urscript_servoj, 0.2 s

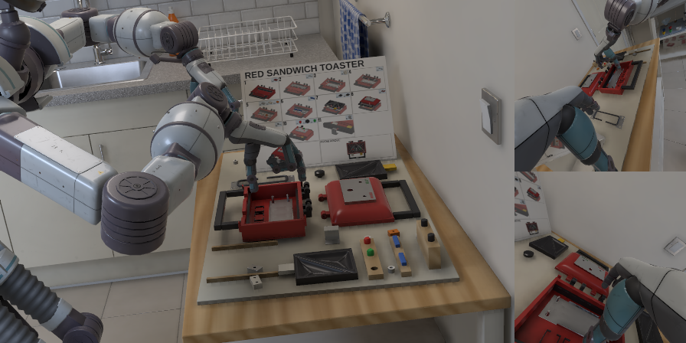R joints 93 36 -76 122 28 -92 79, 691 -21 116, 15 0 -99, 99 -4 15, 67, tips 22 -4 153, 21 113 154, 8 54 93. L joints 81 91 -57 135 87 -51 3, 518 317 179, 0 0 -100, -74 67 0, 119, tips 22 14 152, 30 -130 154, 6 -130 154. Torso joints 436. Base. Camera 740 -1639 754, -6 93 -35, 99 2 -11
servoj([1.6220, 0.6285, -1.3225, 2.1247, 0.4807, -1.6144, 1.3857]) # right
rq_move(110) # right
set_thumb([0.022, -0.004, 0.153]) # right
set_index([0.021, 0.113, 0.154]) # right
set_middle([0.008, 0.054, 0.093]) # right
servoj([1.4191, 1.5859, -0.9878, 2.3480, 1.5189, -0.8817, 0.0439]) # left
rq_move(0) # left
set_thumb([0.022, 0.014, 0.152]) # left
set_index([0.030, -0.130, 0.154]) # left
set_middle([0.006, -0.130, 0.154]) # left
set_torso([0.436])
set_base([0.000, 0.000, 0.0000])

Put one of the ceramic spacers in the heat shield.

servoj([1.6292, 0.6470, -1.3261, 2.0847, 0.4888, -1.5862, 1.3849]) # right
rq_move(140) # right
set_thumb([0.022, 0.007, 0.153]) # right
set_index([0.021, 0.102, 0.151]) # right
servoj([1.4208, 1.5865, -0.9859, 2.3487, 1.5205, -0.8833, 0.0441]) # left
set_torso([0.435])
set_base([0.000, 0.000, 0.0001])
